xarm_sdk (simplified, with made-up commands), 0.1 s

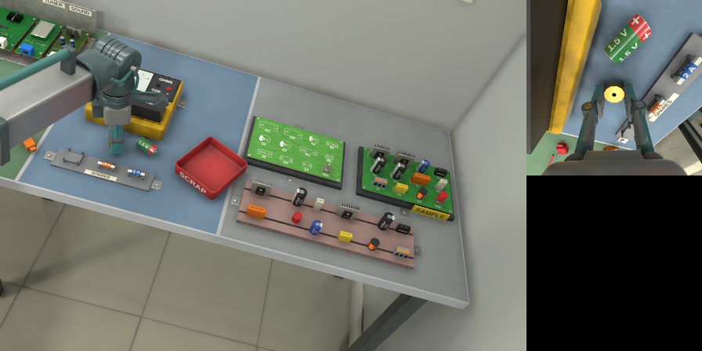R 798 -255 19, 0 0 -100, -90 -45 0, 27. Camera 56 -510 895, 66 -7 -75, 16 -96 23
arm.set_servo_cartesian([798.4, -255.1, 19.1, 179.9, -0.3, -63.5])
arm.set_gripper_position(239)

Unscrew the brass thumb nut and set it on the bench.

arm.set_servo_cartesian([798.4, -255.1, 18.4, 179.8, -0.3, -63.5])
arm.set_gripper_position(338)
